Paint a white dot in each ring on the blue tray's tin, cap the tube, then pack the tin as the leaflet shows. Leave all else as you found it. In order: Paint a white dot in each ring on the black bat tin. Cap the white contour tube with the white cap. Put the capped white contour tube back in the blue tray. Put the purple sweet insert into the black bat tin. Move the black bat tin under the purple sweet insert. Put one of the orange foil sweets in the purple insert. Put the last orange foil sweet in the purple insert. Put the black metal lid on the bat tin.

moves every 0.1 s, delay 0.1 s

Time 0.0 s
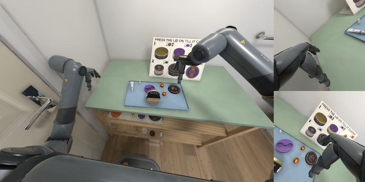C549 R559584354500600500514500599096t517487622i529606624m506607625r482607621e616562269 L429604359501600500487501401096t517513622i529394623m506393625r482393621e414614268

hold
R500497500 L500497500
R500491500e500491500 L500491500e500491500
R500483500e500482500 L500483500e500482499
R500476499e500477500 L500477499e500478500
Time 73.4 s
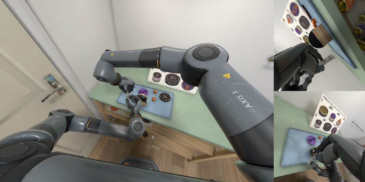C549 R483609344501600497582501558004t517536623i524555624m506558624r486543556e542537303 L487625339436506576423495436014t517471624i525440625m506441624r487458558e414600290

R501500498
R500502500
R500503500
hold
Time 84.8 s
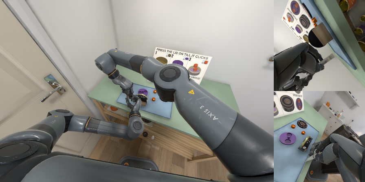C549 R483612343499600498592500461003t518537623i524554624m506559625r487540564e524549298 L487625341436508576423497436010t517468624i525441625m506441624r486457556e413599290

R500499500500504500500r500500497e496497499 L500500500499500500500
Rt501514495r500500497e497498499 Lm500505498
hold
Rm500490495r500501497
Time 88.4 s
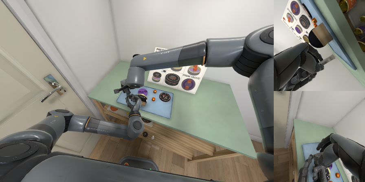C549 R483611341500600499457501590025t517526623i525568624m506568625r487541567e571526299 L486625341436509576423496436010t516468624i524442625m506440624r486457556e412599290

hold
hold
L501500500
R501501500 L501500500
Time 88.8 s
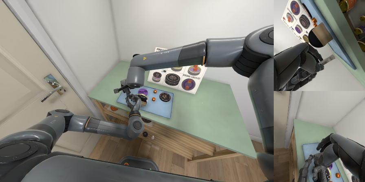C549 R483611342500600498458501591025t517526623i525568624m506568625r487541567e571526299 L486625341436509576423496436010t516468624i524442625m506440624r486457556e413599290

hold
R500500499500499500500
hold
hold
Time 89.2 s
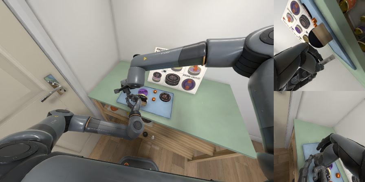C549 R483612341500600498457501590025t517526623i525568624m506568625r487541567e572526299 L487625341436509576423496436010t516468624i524442625m506440624r486457556e413599290

R504500504497500503500
R506500508495501506500t500501500i500498500m500497500 Lt504482494
R505500507496501505500t500504500i500496500m500495500
Ri500496500m500495500
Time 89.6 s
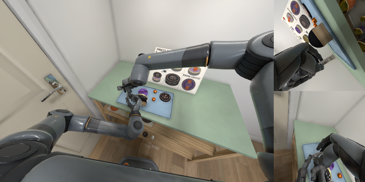C549 R484612343494600494458503591024t517527623i525567625m506566625r487541567e575528299 L487625341436509576423496436010t516468624i524442625m506440624r486457556e413599290

Ri500495500m500495500
Rt500503500i500495500m500495500
Rt500503500i500495500m500495500
Rt500503500i500495500m500495500
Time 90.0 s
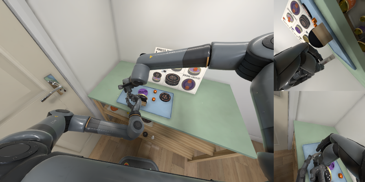C549 R484612344494600493458504591013t517531623i525561625m506560625r487541567e576529299 L487625341436509576423496436010t517468624i524442625m506440624r486457556e413599290

Rt500503500i500495500m500495500
Rt500503500i500495500m500495500
Rt500499500i500499500
Rt501506498i500497498m500498498r500500499
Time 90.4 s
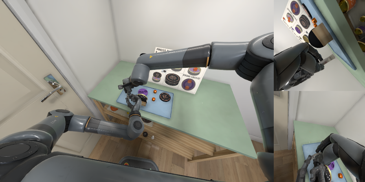C549 R484611343494600493458504591007t517532624i524557625m506555625r487541567e576529299 L487625341436509576423496436010t517468624i525442625m506440624r486457556e413599290

Rt501512496i500495497m500496497r500500497
R501500499500503500500t502515496i500494498m500496497
R500500499498521498500t501510497i500495498m500497498r500500497
R499500500497540496500i499494498m500496498r500500497
